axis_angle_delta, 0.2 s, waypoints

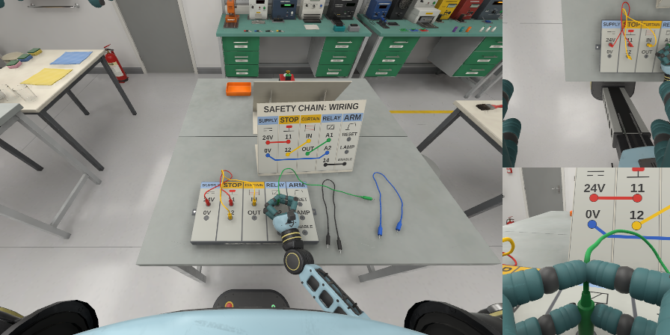R 453 -94 930, 98 20 1, 20 -98 1, 0, tips 19 -6 109, 19 6 109, -19 11 108, -19 -11 108. L 467 272 1468, 0 0 -100, 0 -100 0, 112, tips 19 66 131, 19 -66 131, -19 -66 131, -19 66 131. Base. Head 0 53. Camera 126 1 1524, 61 0 -80, 0 -100 0

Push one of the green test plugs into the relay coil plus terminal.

right position: 0.0 0.0 -1.0; rotation: 0.07 0.95 0.30 0.2; gripper: 0.0; thumb: 0.0 0.9 -0.8; index: 0.0 -1.5 -1.3; middle: 0.0 -1.4 -1.2; ring: 0.0 1.4 -1.2
left position: 0.1 0.0 0.0; rotation: 0.98 0.20 -0.04 0.1
base: 0.0 0.0 0.0
